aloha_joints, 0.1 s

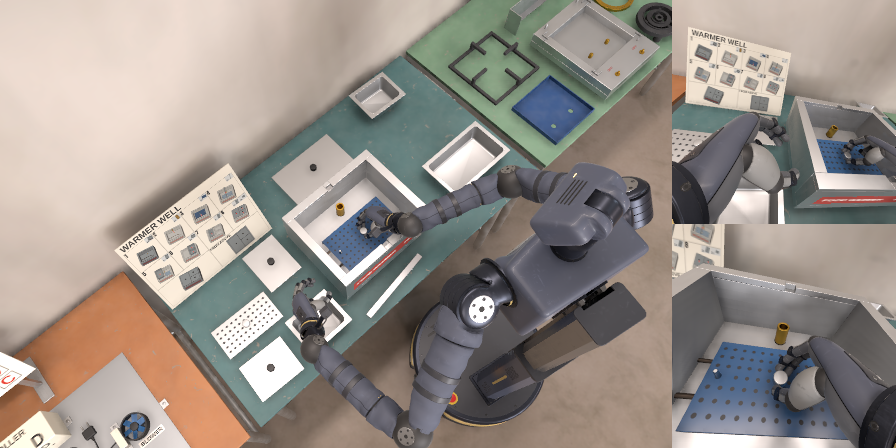R joints 50 -11 -92 67 9 -61 109, 488 241 87, 4 41 -91, 100 -8 1, 19, tips 15 29 124, 24 63 126, 6 63 125, -10 43 56, -22 41 51. L joints -51 46 43 106 111 -41 0, 360 472 212, 33 -69 -64, -91 -42 0, 44, tips 15 -17 124, 23 -76 125, 6 -77 125, -10 -41 66, -21 -39 60. Torso joints 826. Base. Camera -76 589 1737, 35 -16 -92, -51 -86 -5
[-0.896, 0.801, 0.756, 1.844, 1.935, -0.709, 0.002, 0.46, 0.015, -0.017, 0.124, 0.023, -0.076, 0.125, 0.006, -0.077, 0.125, -0.010, -0.041, 0.066, -0.021, -0.039, 0.060, 0.868, -0.189, -1.599, 1.167, 0.156, -1.071, 1.902, 0.20, 0.015, 0.029, 0.124, 0.024, 0.063, 0.126, 0.006, 0.063, 0.125, -0.010, 0.043, 0.056, -0.022, 0.041, 0.051, 0.826, 0.000, 0.000, 0.000]

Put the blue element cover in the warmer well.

[-0.897, 0.801, 0.757, 1.844, 1.935, -0.709, 0.003, 0.46, 0.015, -0.017, 0.124, 0.023, -0.075, 0.125, 0.007, -0.077, 0.125, -0.010, -0.041, 0.066, -0.022, -0.039, 0.060, 0.868, -0.189, -1.599, 1.167, 0.157, -1.071, 1.901, 0.27, 0.015, 0.027, 0.124, 0.024, 0.067, 0.126, 0.006, 0.067, 0.125, -0.010, 0.043, 0.056, -0.021, 0.041, 0.052, 0.825, 0.000, 0.000, 0.000]
